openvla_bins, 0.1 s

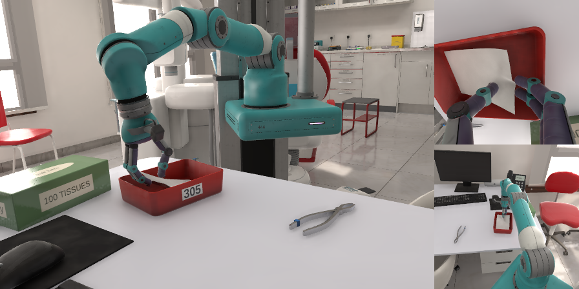R -125 60 740, 18 92 34, -79 34 -51, 20, tips 0 -18 122, 10 17 123, -10 17 123. Camera 293, -4 -97 -25

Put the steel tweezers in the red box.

126 118 124 128 128 128 49 128 128 128 128 128 128 128 128 128
